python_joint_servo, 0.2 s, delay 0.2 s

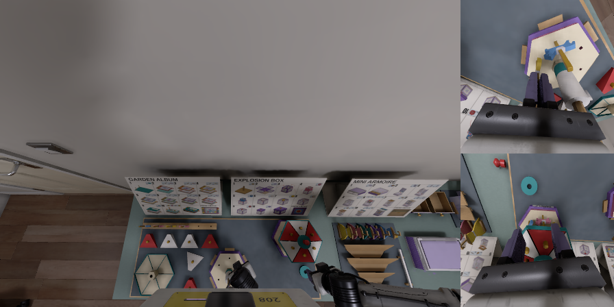R joints -2 74 -91 130 -4 -55 78, 22 -337 214, 0 0 -100, -25 97 0, 48. L joints -37 -3 -48 95 -30 -72 80, 10 -47 121, -1 0 -100, -50 86 1, 5. Torso joints 701. Base. Head 0 69. Camera 216 0 995, 36 0 -93, 0 -100 0
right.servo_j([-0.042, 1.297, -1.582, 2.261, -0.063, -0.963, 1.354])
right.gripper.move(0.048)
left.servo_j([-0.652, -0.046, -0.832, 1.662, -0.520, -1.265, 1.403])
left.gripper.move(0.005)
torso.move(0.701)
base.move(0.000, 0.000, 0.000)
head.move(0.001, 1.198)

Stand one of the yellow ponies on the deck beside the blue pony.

left.servo_j([-0.648, -0.044, -0.831, 1.650, -0.521, -1.252, 1.405])
left.gripper.move(0.024)
